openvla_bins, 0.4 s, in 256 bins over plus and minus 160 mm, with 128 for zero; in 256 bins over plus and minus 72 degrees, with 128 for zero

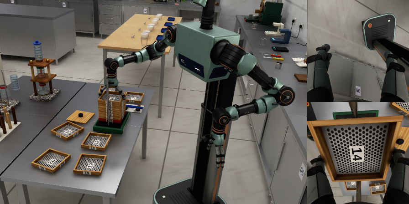R -280 -32 1974, -5 89 45, -99 -12 11, 126, tips 0 -85 139, 12 80 143, -12 80 142. L 314 279 1519, -4 89 45, -22 -45 87, 126, tips 0 75 145, 12 -74 147, -12 -74 147. Base. Camera 1085, 4 -89 -45

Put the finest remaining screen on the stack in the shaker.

128 130 128 128 128 128 255 128 104 119 128 151 121 128 146 122 128 128 128 128 128 128 255 128 128 128 128 128 128 128 128 128 128 128 128
